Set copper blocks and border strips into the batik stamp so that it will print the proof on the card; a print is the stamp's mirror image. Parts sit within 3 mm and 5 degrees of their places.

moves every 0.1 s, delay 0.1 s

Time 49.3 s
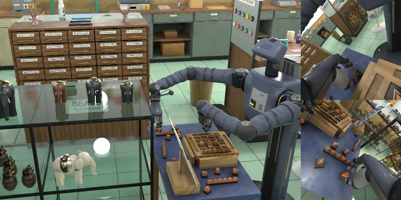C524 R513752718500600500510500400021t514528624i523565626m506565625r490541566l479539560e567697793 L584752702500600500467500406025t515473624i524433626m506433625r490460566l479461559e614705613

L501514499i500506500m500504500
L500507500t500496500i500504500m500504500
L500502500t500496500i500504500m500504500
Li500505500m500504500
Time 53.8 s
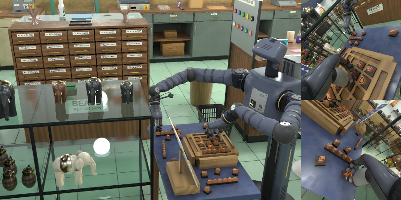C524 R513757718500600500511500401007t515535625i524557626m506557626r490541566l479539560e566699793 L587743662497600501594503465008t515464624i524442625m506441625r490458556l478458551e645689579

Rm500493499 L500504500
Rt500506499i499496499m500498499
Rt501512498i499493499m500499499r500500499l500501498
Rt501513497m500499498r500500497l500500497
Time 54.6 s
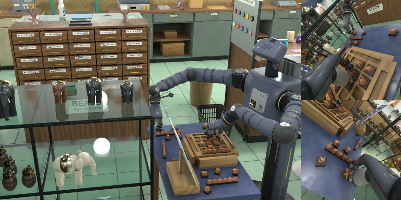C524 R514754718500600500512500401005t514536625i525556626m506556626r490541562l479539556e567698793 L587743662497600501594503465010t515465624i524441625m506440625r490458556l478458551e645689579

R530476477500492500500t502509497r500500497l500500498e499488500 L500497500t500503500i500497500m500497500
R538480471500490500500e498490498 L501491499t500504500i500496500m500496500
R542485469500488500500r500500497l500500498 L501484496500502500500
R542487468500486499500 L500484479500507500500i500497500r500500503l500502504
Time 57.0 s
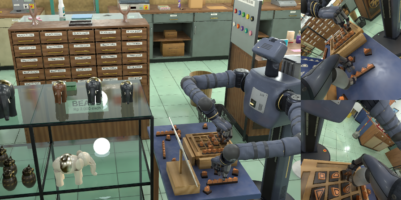C524 R598739653502600499593498463005t515536625i525556626m506555626r490543556l478541551e557693736 L587752591500600500517500401020t515471624i524435625m506435625r490460566l479460559e665696571

hold
R500500500 L500501500t500497500i500504500m500504500
R499501500501499499500 L501508501i500505500
R499503500502498499500 L501514501t500497500m500505500
R500505499 L501513501t500497500i500505500m500505500
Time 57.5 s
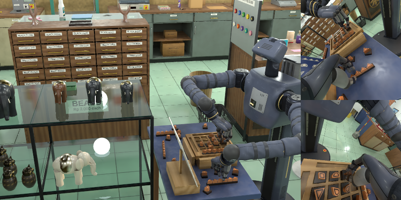C524 R598740653502600500593498464005t515536625i525556626m506555626r490543556l478541551e558694735 L587755591500600500517500401014t515468624i524439625m506439625r490460566l479460559e665698571

R500507500501499500500 L500507500i500505500m500505500
R500507501 Lt500497500i500505500m500505500
R500507501 Lt500499501i500502500m500502500
Lt500497499i499501499m500501499
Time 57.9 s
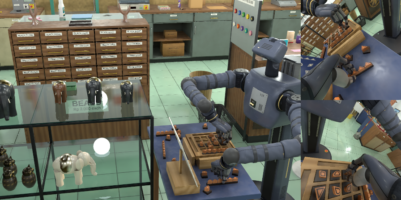C524 R598742653503600501594498465005t515536625i525556626m506555626r490543556l478541551e558695735 L587757591500600500517500401008t515467624i524444626m507444626r490460566l479460559e665699571

Lt501492497i499503498m500502498r500500498l500500498
R500501500t502511497i497491497 Lt501489496i499504498m499504498r500500497
Rt502510497i497492497m500498499 Ll501500497
Rt502508498i498494498 L500498500i499505499m499505498r500500497
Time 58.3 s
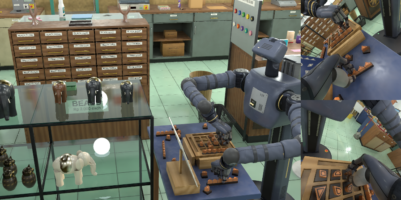C524 R598743653503600501594498465005t515536625i525556626m506555626r490543556l478541551e558695735 L587758591500600500517500401006t515465623i524444625m506443625r490460564l479460557e665699571

R500500500t501503499i500498499m500499499 L500491500500501500500r500500497l501500498
R500499500t500499500i501500500m500501500 L500481501500503500500l500500498
R500499500t500498500i500502500m500502500 L501468503500509500500r500500497l500500498
Rt500497500i500503500m500503500 L502459506500515500500
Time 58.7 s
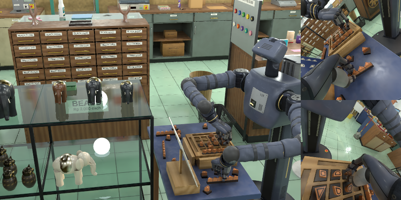C524 R598743653503600501594498465007t515534625i526557626m506556626r490543556l478541551e558695735 L587752591500600500513500401006t515465624i524445625m506444625r490460561l479460555e664696571

Rt500496500i500504500m500505500 L503459512500517500500i499504498r500499497l500499498
R500498500t500493500i499509499m500510500r500499502l500500503 L504465518500518499500e488484503
R500492500t500496500i499506499m500507500r500498506l500499503 L506476524500519499500
R500485502r500499505l500499504 L508485528500519500500r500499498l500499498
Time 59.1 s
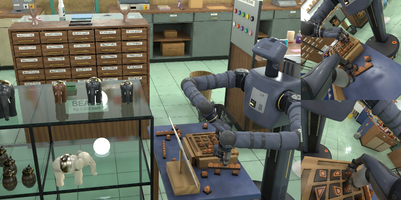C524 R598742653503600501594498465020t515529625i525564626m506564625r490542558l478541553e558695735 L589736597500600500487500401006t515465624i523445625m506444625r490459558l479459552e659690573

R499477511499501500500i499500500l501499504 L509493530501519500500
R496473521499503500500r500500502l500500503e495484524 L509498531501519499500
R493485534500504500500r500500502l500500502e495489538 L508500531500519499500t500491497r499498499
R492500543500505500500r500500502l500500502e496498546 L508499531500519500500
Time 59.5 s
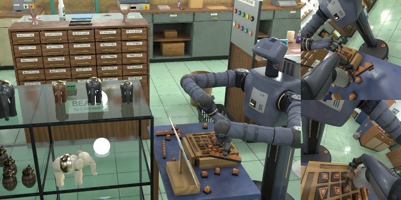C524 R597732659502600500593498462022t515528625i524565625m506566625r490541563l478540557e556690745 L593733610500600501459501409006t515465624i523445625m506444625r490458556l478458551e654690574

R492510547500505500500r500500502 L508500530500519500500
R492512546501505501500 L507499529500519500500
R492512546501506501500r500499501 L508500529500518499500
R492512546500506500500r500499501l501499501e510504553 L508500530501518499500e483498508
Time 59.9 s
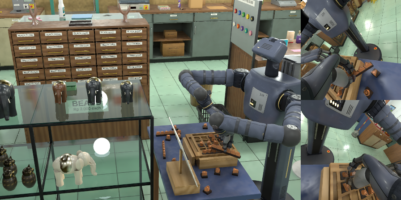C524 R593737679501600500589499455022t515528625i524565625m506566625r490541565l478540559e557692767 L596733623500600501435500424006t515465623i523445625m506444625r490457556l478458551e647690578

R492513546500506500500e514503553 L508500531501519500500e482498509
R492512546500506500500r500500501e518503551 L508499531500519500500e480497511
R492512545500505501500 L509500531500519499500
R492512545501505501500 L510500533500519499500
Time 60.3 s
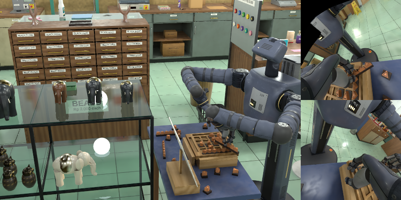C524 R590742699501600499585499447022t515528625i524565625m506566625r490540566l479539560e565694791 L600733636501600501416501445006t515465623i523445625m506444625r490457556l478458551e639689583

R492512546501505500500 L510500535501518500500
R491512546500505500500 L510500537500518500500
R492513543500504500500 L511504539500518500500
R494513538501503500500 L510509538500516500500e476497523
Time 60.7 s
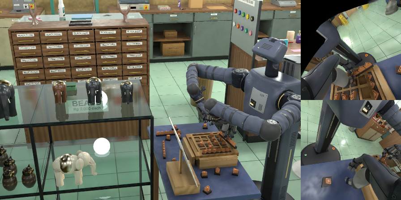C524 R586747719500600499581499441022t515528625i524565625m506566625r490540566l479539560e579695810 L604733652501600500404501471006t515465623i523445625m506444625r490457556l478458551e628690592

R496512525501502500500 L507514525501510499500i500503499m500505497e484491517
R497510513 L503514510501505500500e493493508
R499506504 L501509501501502500500e499501501
L500502499
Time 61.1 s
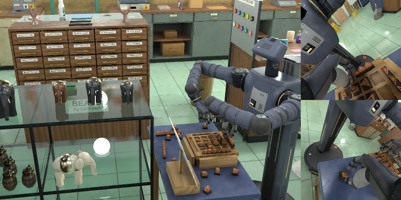C524 R585752729500600499579500439022t515528625i524565625m506566625r490540566l479539560e585695816 L607739661502600501401502484006t515465623i524445625m506444624r490457556l478458551e624688596

R500500500 L500500500500500500500
hold
R500501500t500505500i500496500m500495500 L500500500
R500508500t500506500i500495500 L500501500499499498500
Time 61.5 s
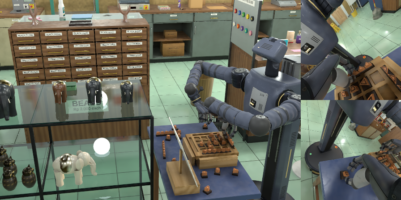C524 R585752729500600500579500439022t515528625i524565625m506565625r490540566l479539560e585694815 L607739661502600501401502484006t515465623i524445625m506444624r490457556l478458551e624689596

R500515500t500506500i500495500m500494500 L500503501499499496500
R500513500t500505500i500495500m500494500 L500504501
R500507500t500505500i500495500m500494500 L500504500
Ri500499500m500494500 L501504499
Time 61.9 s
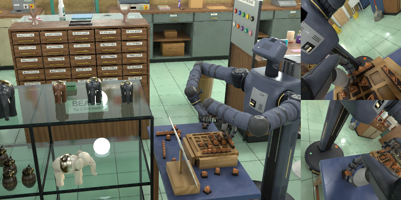C524 R584757729500600500579500439009t515535625i524560626m507558626r490540566l479539560e585696815 L607741661505600500402505484006t515465623i524445625m506444624r490457556l478458551e623690597

R501500500t500500499m500494499 L501504499
Rt500506498i499496499m500498499 L500504501
Rt501510497i499493498m499498498r500500498l500500498 L499504502499500500500
Rt501511497r500500497 L500503501
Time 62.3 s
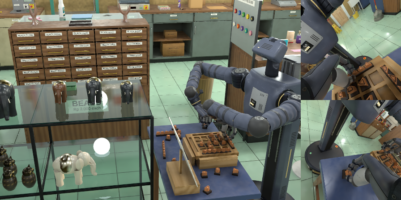C524 R585757729500600500579500439006t515535625i524559626m507554625r490540566l479539560e585696815 L607742661505600500402505483006t515465623i524445625m506444624r490457556l478458551e623691598

Rl501500497 L500503500
Rr500500497
Ri499493498r500500497l501501497 L500501500
Rt502510497m500498499r500500497
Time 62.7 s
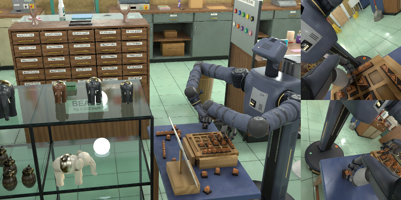C524 R585757729500600500579500439004t514537624i524559626m506554625r490540562l479539556e585696815 L607743661505600499402505483005t515465623i524445625m506444624r490457556l478458551e623691598

Rr500500497l500500498
Rr500500497l500500498 Lt500493498i499502499m500504499
R500495500i498492497l500500498 L500500500t500498500i500501500m500501500
R499490498500501500500t502510497r500501498l500501498 L500499500t500501500i500499500m500499500
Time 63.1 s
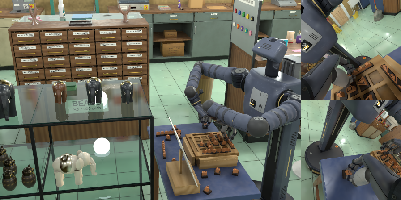C524 R585757729500600500579500439004t514537624i525559626m506554625r490540559l479540553e585696815 L607743661505600499402505483006t515465623i523444625m507444625r490457556l478458551e623691598

R497486491500504500500t503511497 Lt500502500i500498500m500498500
R495485482500508500500r499501499l500501499 L500498500t500503500i500497500m500497500
R493486477500512500500r499501499l500501499 L500491499t500504500i500495500m500496500
R492489475500514500500 L499483497501498500500t500506500i500492500m500493500r500502504l500501504
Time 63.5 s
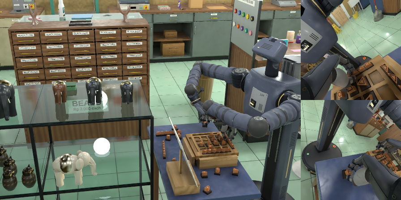C524 R583751724500600500574500432004t514537624i525559626m506554625r490541557l479541552e582695813 L607742661505600499401505484011t515468624i524442625m507441625r490457556l478458551e623691598

R492491476499514500500t503511496i498491497m500497499r500501499l500501499 L494480485502493501500t500504500i500493500m500494500l500501503
R493492477499514500500r500501499e491495491 L488483470503489501500r500502507l501502506e520490480
R494493478500514500500t503512496 L484491460503486501500m500498500r500500504l500500503
R494493479500514500500 L483500458503484502500r500500504l500499503
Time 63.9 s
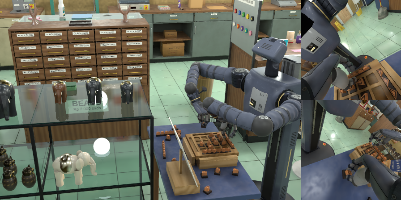C524 R580748714500600499558499418004t515537624i525558626m506553625r490542556l478542551e577694808 L603735653504600503404505472023t515472624i524434625m507434625r490459561l478460556e630687590

R494493481500514500500 L483505460504484502500l500500502
R494494482499514500500 L484505462504483502500r500500502
R494494482499514500500 L485505464503483503500r500500502e521503485
R495494481499514500500 L486505465503483503500l501500501e519502487
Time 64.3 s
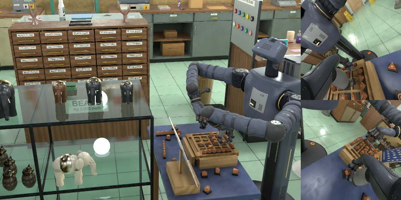C524 R577745705501600499539499408004t515537624i525558626m506553625r490542556l478542551e574693804 L595737636500600509414504449024t515472624i524434625m507434625r490459565l478460558e640690582

R495494482500514501500 L486505466503483503500r500501501l501500501e519502488
R495494482500514501500i497490496m500498499r500501500 L486505467502482504500
R494493482499514500500 L487504468502482504500l500501501
R494493482499514500500 L487504468502483504500
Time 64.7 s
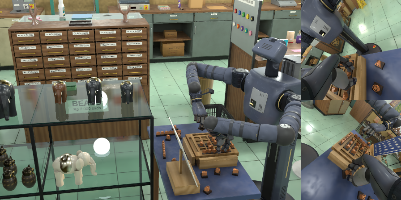C524 R574742697500600499519499402004t514537624i524558626m506553625r490543556l478542551e570692800 L589739621492599512430503428024t515472624i524434625m507434625r490460566l479460559e648691577

R494494482500515500500 L487504468502483504500
R494494481500515500500 L487505468502483504500
R494493481500514500500 L487505467501483505500
R494493480499514500500 L486504467501483505500e509501496
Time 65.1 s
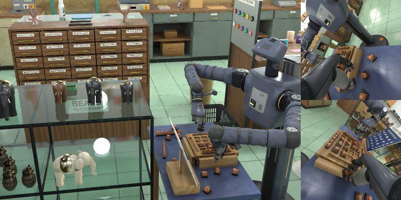C524 R572739689500600499497499400004t514537624i524559626m506553625r490543556l478542551e566690793 L583741607483598512451503413024t515472624i524434625m507434625r490460566l478461560e653694575

R494493479499514501500 L486504466501482504500e508499496
R494494478500514500500e489494475 L485505464500483504500
R493493477500514500500e489495474 L484505462500483505500
R492493475500514501500e489494473 L483506461500484505500
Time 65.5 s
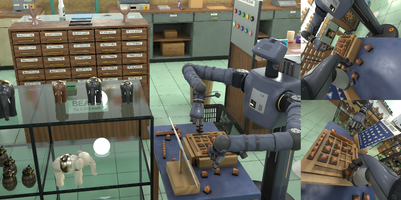C524 R569736680500600498476498403004t514537624i524559626m506553625r490543556l478542551e561688782 L576743592474596508475501403024t515472624i524434625m507434625r490460566l478461560e655693574

R493501476500512500500e491498471 L484513462500485504500
R493506479500510500500e492502476 L485518466500487503500
R496508488500507500500e496505486 L490519478499491502500e495510503
R499508496 L495515492499495502500
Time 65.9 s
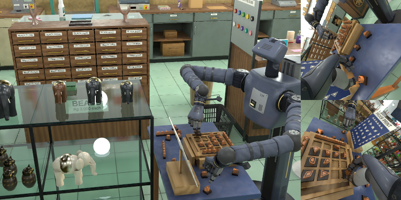C524 R566737670500600498460498408004t514537624i524559626m506553625r490543556l478542551e558688772 L569748576468595503496501400024t515472624i524434625m507434625r490460566l478461560e652696575

L500510499
R500500500
hold
R500501500
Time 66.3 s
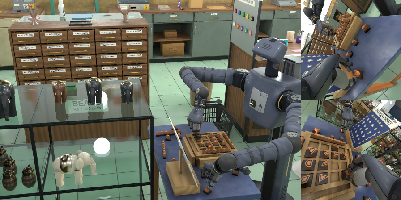C524 R566739670499600498459498409004t514537624i524559626m506553625r490543556l478542551e558689772 L568752575467594501498501400024t515472624i524434625m507434625r490460566l478461560e653698575

L500501501t500498500i500503500m500503500
R499501502499499499500 L501507501t500497500i500504500m500504500
R497502503499498498500 L501513501m500504500
R497503502 L501512500t500497500i500504500m500504500
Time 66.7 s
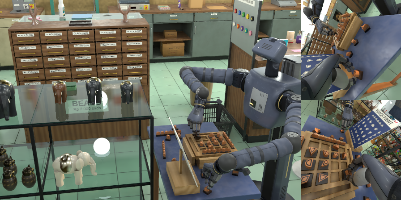C524 R565740670500600498460498408004t514537624i524559626m506553625r490543556l478542551e558690773 L569754575467594501498500400019t515470624i524437625m507437625r490460566l478461560e653700575

R500504501 L500507500i500504500m500504500
R501505500 L500503500t500498500i500504500m500504500
R501506500 Lt500500501i500504500m500502500
R500507500 Lt500498500i499500500
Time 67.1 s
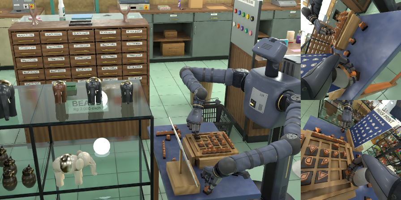C524 R565741670501600498461498408004t514537624i524559626m506553625r490543556l478542551e558691774 L569757575467594501498500400013t515469624i524441625m507440625r490460566l478461560e653701576

R500506500 Lt501493498i499501499m499502499r500500498l501499498
R500503500 Lt501489497i499503499m499504498r500500497
Rt504512496i498489496m500499499 Lt501490497i500504499l501499497
R500502500 Lt500491498i500505499m500506498r500500497
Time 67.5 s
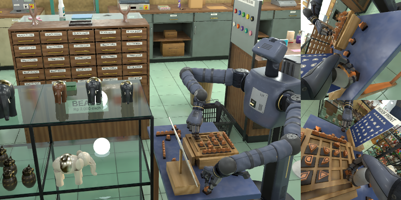C524 R565743670501600497461498408004t514537624i524559626m506553625r490543556l478542551e558692774 L569757575467594501498500400009t516466624i523442625m506441625r490460564l479460558e653701576

Lr500500497l500500498
Rt503509497i498492497m500499500 L500498500m500507497l500500498
R500501500t501503499i499497499 L500493500t500491497m500508497r500500497l500500498
R500500500t500499500i500501500m500501500 L501485501t500490497l500499498
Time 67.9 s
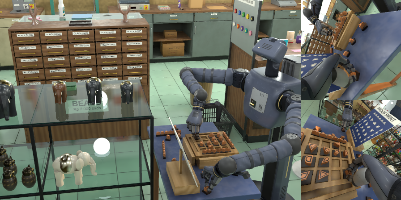C524 R565743670501600497461498408004t515537624i524559626m506554625r490543556l478542551e558692774 L569756575467594501498500400008t516466624i524444625m506441625r490460561l479460555e653700575

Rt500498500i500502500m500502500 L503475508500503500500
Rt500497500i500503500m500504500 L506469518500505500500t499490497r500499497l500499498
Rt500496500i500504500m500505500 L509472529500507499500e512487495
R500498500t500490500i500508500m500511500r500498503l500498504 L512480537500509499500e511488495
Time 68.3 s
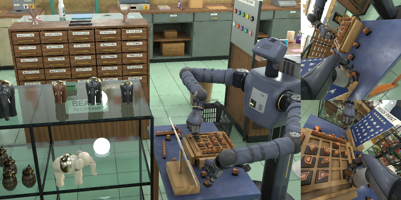C524 R565743670501600498461498408010t514534624i524561626m506556625r490543556l478542551e558692774 L571745580467594502493500400008t516466624i524444625m506441625r490459558l478459553e657695574

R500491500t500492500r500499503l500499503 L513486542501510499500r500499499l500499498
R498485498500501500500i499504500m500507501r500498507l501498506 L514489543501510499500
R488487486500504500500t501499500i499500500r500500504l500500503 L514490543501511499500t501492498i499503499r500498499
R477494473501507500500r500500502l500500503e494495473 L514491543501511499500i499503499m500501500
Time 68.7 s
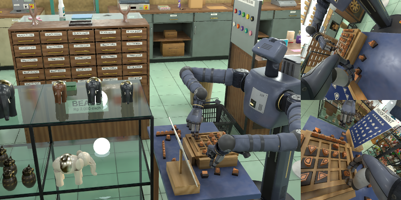C524 R564739669501600497459498409026t514526624i524568626m506567625r490541561l478540556e558690771 L577739599469595507479500402000t515457622i523446624m506447623r490458556l478458551e660693572

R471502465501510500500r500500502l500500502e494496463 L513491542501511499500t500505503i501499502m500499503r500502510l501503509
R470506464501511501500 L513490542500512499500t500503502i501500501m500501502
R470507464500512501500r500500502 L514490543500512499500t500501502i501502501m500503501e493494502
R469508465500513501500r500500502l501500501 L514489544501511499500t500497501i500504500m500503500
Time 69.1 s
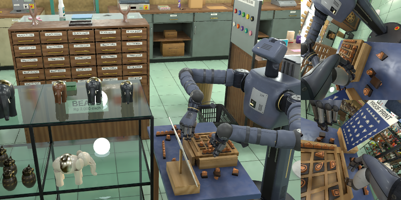C524 R551740655501600499447500415026t515526624i523567626m506567626r490541564l478540558e556690755 L583735617472595512462501408000t515461624i524446625m506447625r490460565l479461559e659692573

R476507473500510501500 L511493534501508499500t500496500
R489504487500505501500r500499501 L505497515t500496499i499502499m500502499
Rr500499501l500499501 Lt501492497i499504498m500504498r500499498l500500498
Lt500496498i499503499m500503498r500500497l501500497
